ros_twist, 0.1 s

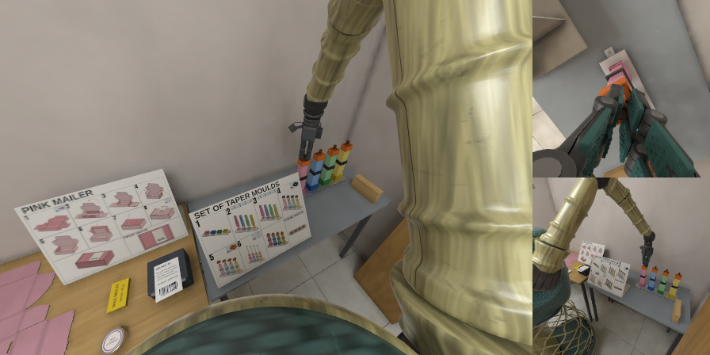R 761 -281 266, 1 1 -100, 90 -44 1, 9. Base. Camera 133 -12 720, 73 -11 -67, -15 -99 0

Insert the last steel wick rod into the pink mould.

twist: {linear: {x: -0.007, y: 0.002, z: 0.001}, angular: {x: 0.00, y: 0.00, z: 0.00}}
gripper: {position: 0.022}
cmd_vel: {linear: {x: 0.000, y: 0.000}, angular: {z: 0.00}}
